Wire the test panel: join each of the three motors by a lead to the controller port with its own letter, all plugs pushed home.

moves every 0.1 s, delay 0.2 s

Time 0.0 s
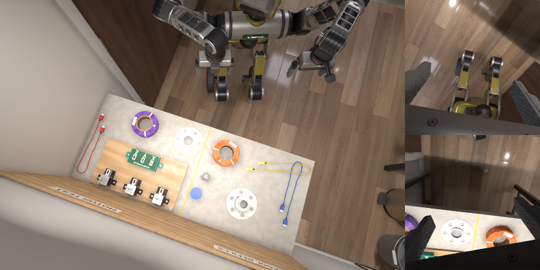C577 R508734369500600500600500504110e463705418 L594726363500600500400500496110e631697419

hold
R500499500 L500499500
R500495500e500495500 L500495500e500495500
R500490500e500489500 L500490500e500489500
R500485500e500484500 L500485500e500484500
R500481500e500481500 L500481500e500481500
R500477500e501479500 L500477500e499480499
R500475500e502479499 L500475500e498480499
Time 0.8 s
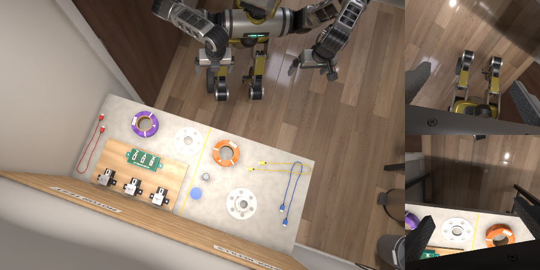C577 R508727369500600500600500504110e463699418 L594719363500600500400500496110e630690419

R500476500e501480499 L500477500e498480499
R500479500e500480500 L500479500e500480500
R500480500e500480500 L500480500e500480500
R500482500e500480500 L500481500e501480500
R500481500e500480500 L500481500e500480500
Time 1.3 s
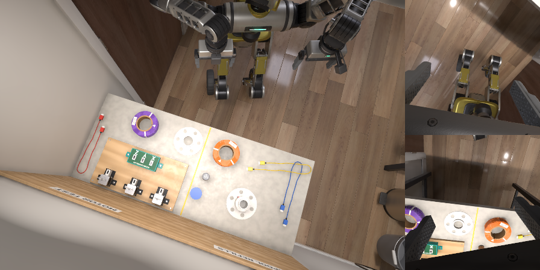C577 R508715369500600500600500504110e464687418 L594707363500600500400500496110e630679419

R500481500e499480500 L500481500e500480500
R500480500e500480500 L500480500e500480500
R500480500e500480500 L500481500e500480500
R500480500e500480500 L500480500e500480500
R500481500e499480500 L500480500e500480500
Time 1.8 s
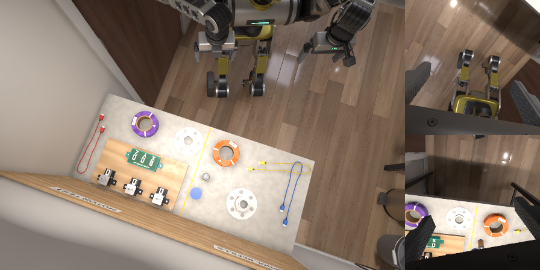C577 R508704369500600500600500504110e464676418 L594696363500600500400500496110e630668419

R500480500e500480500 L500480500e500480500
R500480500e500480500 L500480500e500480500
R500480500e500480500 L500480500e500480500
R500480500e500480500 L500481500e500480500
R500480500e500480500 L500480500e500480500
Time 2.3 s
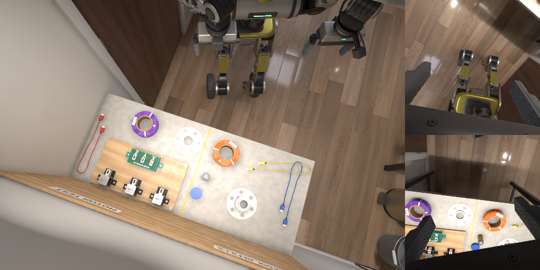C577 R508693369500600500600500504110e464665418 L594685363500600500400500496110e630657419

R500480500e500480500 L500480500e500480500
R500481500e499480500 L500481500e501480500
R500480500e500480500 L500481500e500480500
R500481500e500480500 L500481500e500480500
R500484500e498481501 L500484500e502480500
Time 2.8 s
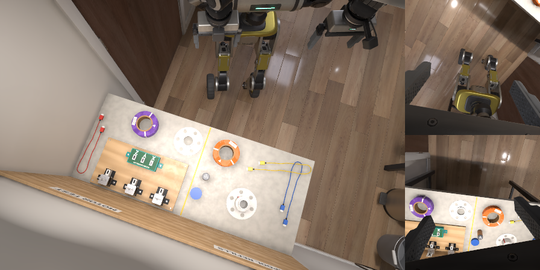C577 R508682369500600500600500504110e464654418 L594674363500600500400500496110e630645419

R500489500e497484501 L500488500e503483501
R500494500e498491500 L500494500e501490501
hold
hold
hold
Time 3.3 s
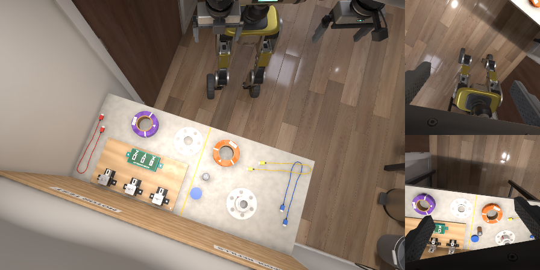C577 R508676369500600500600500504110e463647418 L594668363500600500400500496110e631638420

L500499500
hold
B503500497
B514500487
B529499472
R498501496 B543498459
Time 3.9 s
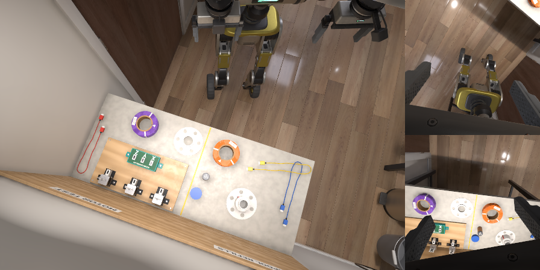C577 R507675368500600499600500502110e462647417 L593667361500600499400500498110e630638416

L498501495 B551498451
B554498448
B551498451
B542498459
B528499472
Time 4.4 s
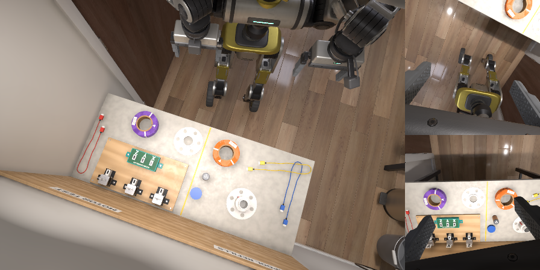C577 R490676351500600500599500484110e455647408 L573668328500600500401500516110e620638377

R501499503 B513500487
L503498504 B506500504
R503499502 B512500521
R501500498 B524500536
B535501549
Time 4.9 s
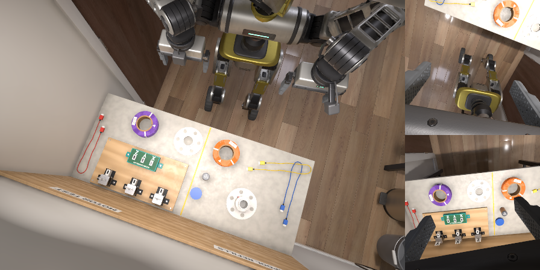C577 R486675344500600499598500482110e453647401 L569667319500600499402500518110e617638365

L500502496 B543502560
R502500499 B548503566
L502500500 B550503568
B548503566
B543503561
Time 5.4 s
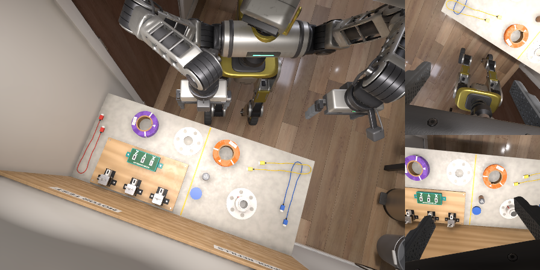C577 R503676306500600500600500504110e458647355 L589668301500600499400500496110e625638358

B536502551
B527501538
B516501523
R498499502 L498499502
R498499503 L498499502
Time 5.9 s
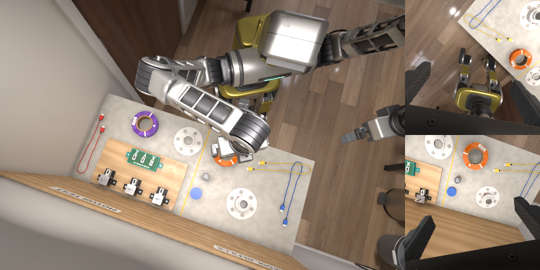C577 R522676280500600500598500522110e469647322 L608668290500600500402500478110e633639353

hold
hold
hold
hold
hold
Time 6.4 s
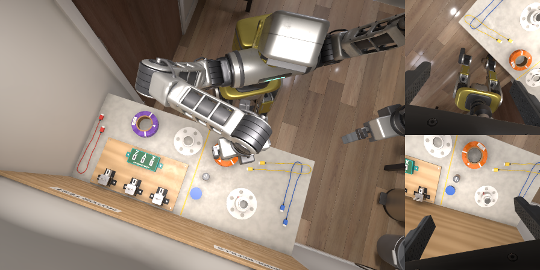C577 R522676281500600500598500522110e468647322 L607668291500600500402500478110e633639353

hold
hold
hold
R500504495496499501497 L503502501501500503500
R499509489491498502489e494505497 L507505503503501508500e520508498
R499517480484498503500e488512493 L515511506505501515500e538518496
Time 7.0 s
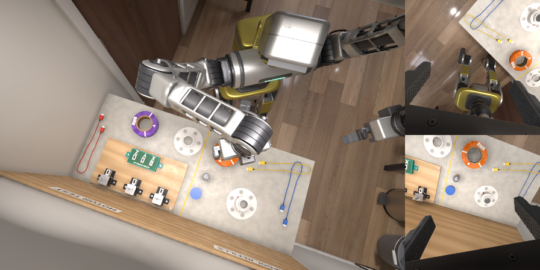C577 R522676280500600497598501522107e468647322 L608668291498600500402498478110e634639353

R499525471478498504489e484517490 L521515509507501521500e552528496
R501532466473500504500e481522487 L525517513508501525500e558537498
R502536465469502502486e480526485 L526517516508501527500
R504540467469504499500e484523488 L526517518507501529500
R507544471471507496484 L526516520507500529500
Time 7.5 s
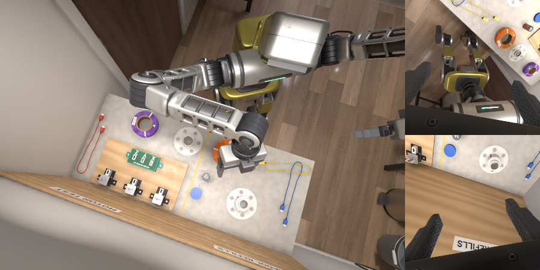C577 R522691265495589455597515519074e460658316 L619676297459590511410462478110e661655354

R512549478474512492500 L527517522506499529500
R515552485479516487486 L527516524505498529500
R517554492486520484500 L527515526504497529500
R518554499491523483493 L527515529503496529500
R520553505496526483500 L527515532502494529500
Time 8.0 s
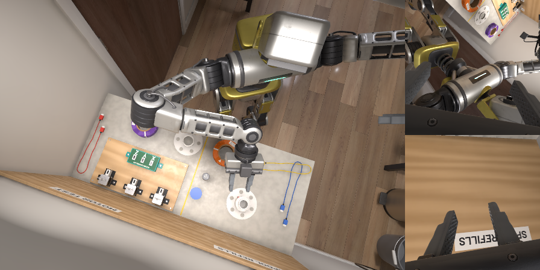C577 R530722254490564423599496484037e465663304 L634686312414548515450419471110e681681369

R521552509500527483500e552515464 L527514535501493528500
R520549512504528484500 L525513538500492527500
R520547514506529486500 L523513541499490527500
R521545516508529488500 L520511541499489525500
R521544517509529489500 L517509537498490521500
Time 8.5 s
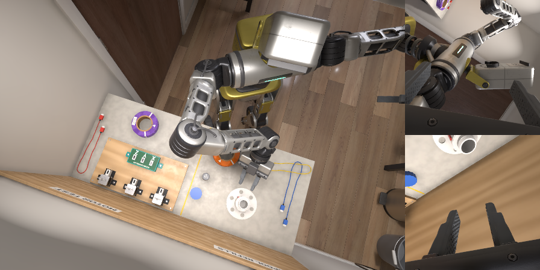C577 R540747260473571434577474441037e492674286 L646693331400502501498405469110e683714396

R520542518510529491500 L511506527499493515500
R521541519511529493500 L506504517499495509500
R522540519512529494500 L503502507
R522539519513529495500 L501500502500500501500
R520535518512526497500
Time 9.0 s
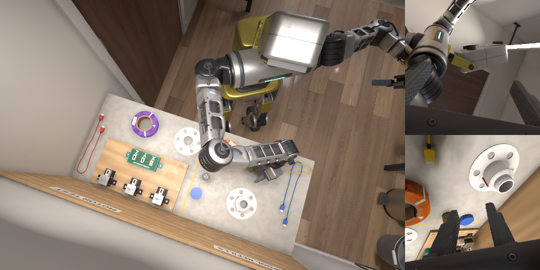C577 R552770270457586471528482406037e510693280 L652696344403477489525407473110e673730411

R518530516511523499500
R514521512508517499500
R509513507505510499500
R504506503502504499500
hold
